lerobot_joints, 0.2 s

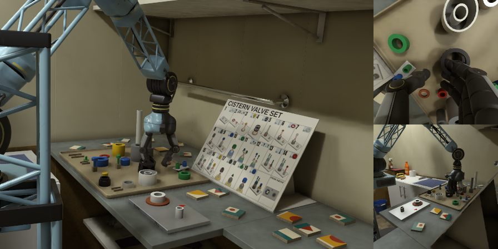R joints 55 38 0 99 0 44 -127, 455 -565 45, 0 0 -100, 31 95 0, 26, tips 0 -25 176, 30 24 179, 0 24 178, -30 23 178. Torso joints 499. Base. Camera -818 -86 447, 89 -41 -19, -40 -91 6
{"j1.pos": 55.2, "j2.pos": 37.5, "j3.pos": 0.1, "j4.pos": 98.6, "j5.pos": -0.1, "j6.pos": 43.9, "j7.pos": -126.9, "grip.pos": 17, "thumb_x.pos": 0.0, "thumb_y.pos": -25.3, "thumb_z.pos": 176.0, "index_x.pos": 30.3, "index_y.pos": 23.7, "index_z.pos": 178.6, "middle_x.pos": 0.0, "middle_y.pos": 23.7, "middle_z.pos": 178.4, "ring_x.pos": -30.3, "ring_y.pos": 23.3, "ring_z.pos": 178.1, "t1.pos": 499.0, "forward.pos": 0.0, "left.pos": 0.0, "turn_left.pos": 0.0}

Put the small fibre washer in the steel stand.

{"j1.pos": 55.0, "j2.pos": 37.5, "j3.pos": 0.0, "j4.pos": 98.4, "j5.pos": -0.3, "j6.pos": 43.9, "j7.pos": -126.8, "grip.pos": 21, "thumb_x.pos": 0.0, "thumb_y.pos": -28.3, "thumb_z.pos": 176.0, "index_x.pos": 30.3, "index_y.pos": 25.2, "index_z.pos": 177.6, "middle_x.pos": 0.0, "middle_y.pos": 27.2, "middle_z.pos": 178.4, "ring_x.pos": -30.3, "ring_y.pos": 26.3, "ring_z.pos": 178.1, "t1.pos": 499.1, "forward.pos": 0.0, "left.pos": 0.0, "turn_left.pos": 0.0}
